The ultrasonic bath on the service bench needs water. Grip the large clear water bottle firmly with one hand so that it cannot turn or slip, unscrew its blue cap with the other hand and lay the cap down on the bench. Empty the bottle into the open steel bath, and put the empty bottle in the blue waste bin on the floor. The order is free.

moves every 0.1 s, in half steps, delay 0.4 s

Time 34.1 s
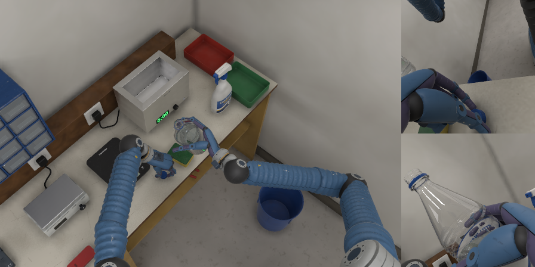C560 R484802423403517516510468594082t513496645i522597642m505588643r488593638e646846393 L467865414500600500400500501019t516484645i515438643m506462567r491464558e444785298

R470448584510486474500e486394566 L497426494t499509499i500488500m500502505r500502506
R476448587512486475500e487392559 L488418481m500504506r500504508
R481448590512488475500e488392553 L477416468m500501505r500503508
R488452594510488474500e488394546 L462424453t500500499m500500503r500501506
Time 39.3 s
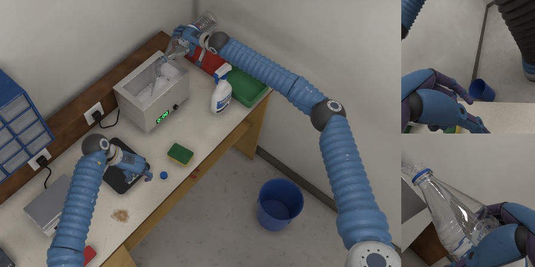C560 R487817540474590534428458556069t517508647i522596641m506588644r490594638e612779428 L447825392500600500400500501033t515493644i515425643m506465579r491468570e421767273

R503486495505500496500
R501486494505500496500
hold
R501486494505500496500
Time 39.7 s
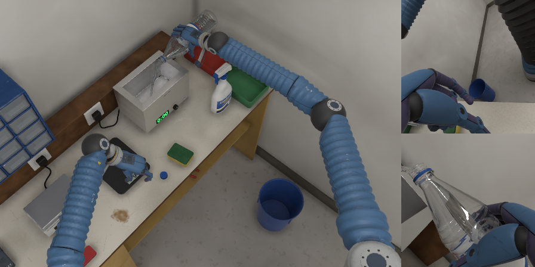C560 R487816540475590536428458555088t515492643i522599641m507590643r490596638e612778428 L447825392500600500400500501033t515493644i515425643m506465579r491468570e421767273

R501486494506500497500t500525500i500482501r500496500
hold
R501486494505500496500
R501486494505500496500
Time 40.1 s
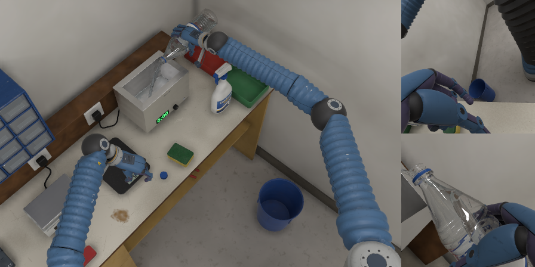C560 R487816540477590537427459554073t516505647i522597641m506589644r490595638e612777428 L447825391500600500400500501033t515493644i515425643m506465579r491468570e421767273

R499486493505500496500t500535503m499486497r500496500
R499486493
R499486495504500498500
R500486496506500497500
